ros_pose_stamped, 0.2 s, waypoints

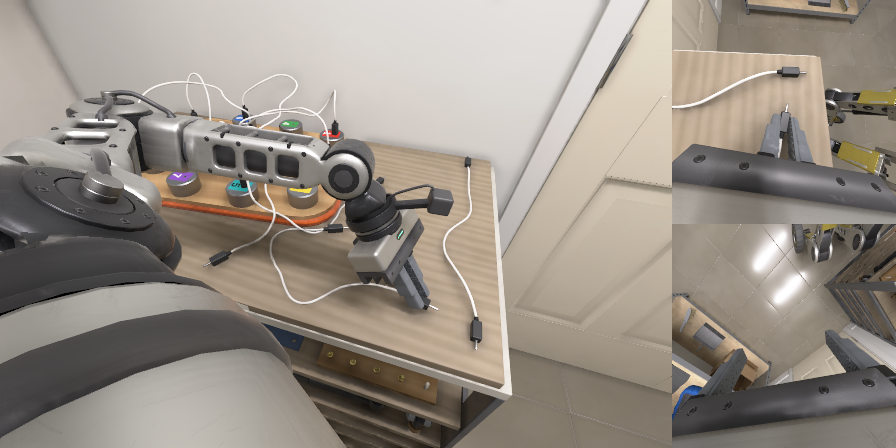R 343 -381 292, 0 0 -100, 0 100 0, 110. L 347 174 47, 17 -55 -82, -96 -29 0, 12. Base. Head 49 44. Camera 94 62 424, 48 55 -69, 75 -66 0
right_pose: {position: {x: 0.3430, y: -0.3808, z: 0.2922}, orientation: {x: 0.000, y: -1.000, z: 0.000, w: 0.000}}
right_gripper: {position: 0.1100}
left_pose: {position: {x: 0.3467, y: 0.1738, z: 0.0472}, orientation: {x: 0.766, y: -0.568, z: 0.242, w: 0.178}}
left_gripper: {position: 0.0119}
base: {forward: 0.0000, left: 0.0000, turn_left: 0.000}
head: {pan: 0.851, tilt: 0.759}

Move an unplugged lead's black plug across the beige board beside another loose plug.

right_pose: {position: {x: 0.3430, y: -0.3808, z: 0.2920}, orientation: {x: 0.000, y: -1.000, z: 0.000, w: 0.000}}
left_pose: {position: {x: 0.3462, y: 0.1735, z: 0.0367}, orientation: {x: 0.766, y: -0.569, z: 0.242, w: 0.177}}
left_gripper: {position: 0.0000}
head: {pan: 0.849, tilt: 0.759}
